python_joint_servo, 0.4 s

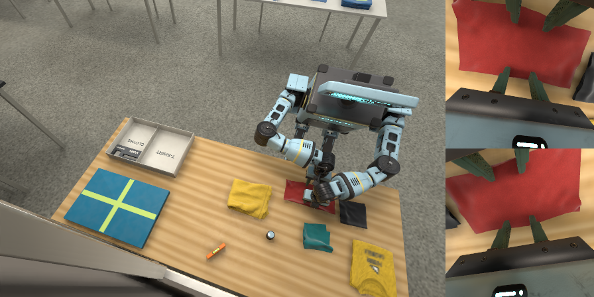R joints 127 20 -95 106 85 -84 87, 480 -31 36, 13 1 -99, 0 -100 -1, 40. L joints 122 -3 -90 54 96 -95 -124, 575 -29 33, -15 1 -99, 0 100 1, 40. Torso joints 313. Base. Camera 1070 -310 1136, -51 -19 -84, -32 95 -2
right.servo_j([2.216, 0.348, -1.655, 1.855, 1.482, -1.473, 1.520])
right.gripper.move(0.040)
left.servo_j([2.136, -0.045, -1.568, 0.936, 1.676, -1.659, -2.156])
left.gripper.move(0.040)
torso.move(0.313)
base.move(0.000, 0.000, 0.000)

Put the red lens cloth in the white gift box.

right.servo_j([2.211, 0.348, -1.659, 1.859, 1.475, -1.469, 1.525])
left.servo_j([2.129, -0.044, -1.570, 0.939, 1.671, -1.652, -2.154])
